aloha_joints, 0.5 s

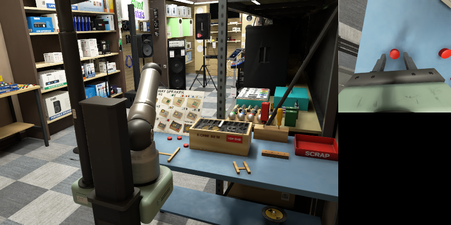R joints -15 59 22 78 -25 48 14, 587 297 30, 0 0 -100, 51 -86 0, 50. Torso joints 549. Base. Camera -688 -463 655, 86 40 -31, 40 -91 -4
[-0.266, 1.024, 0.384, 1.355, -0.439, 0.846, 0.244, 0.45, 0.549, 0.000, 0.000, 0.000]

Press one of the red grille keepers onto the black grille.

[-0.271, 1.048, 0.375, 1.351, -0.444, 0.825, 0.248, 0.45, 0.549, 0.000, 0.000, 0.000]
